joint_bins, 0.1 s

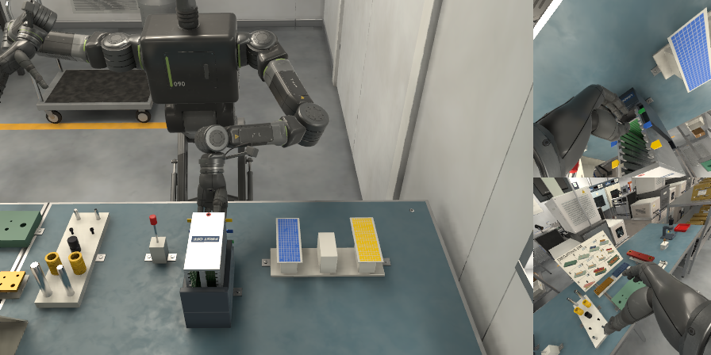R joints 88 102 -38 136 -104 83 -63, 379 -396 342, 69 36 -62, 44 -90 -2, 96, tips 15 -12 123, 21 106 124, 4 106 125, -13 107 122, -28 104 102. L joints 77 26 -70 94 39 -84 -119, 643 101 104, 97 -1 -24, 24 0 97, 15, tips 13 -32 124, 21 -62 125, 3 -61 127, -13 -63 122, -27 -66 109. Torso joints 227. Base. Camera 1498 210 966, -77 1 -64, 2 100 -1

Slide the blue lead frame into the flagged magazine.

128 128 128 128 128 128 128 255 128 128 128 128 128 128 128 128 128 128 128 128 128 128 128 123 135 125 150 116 123 140 40 128 128 128 128 128 128 128 128 128 128 128 128 128 128 128 128 128 128 128
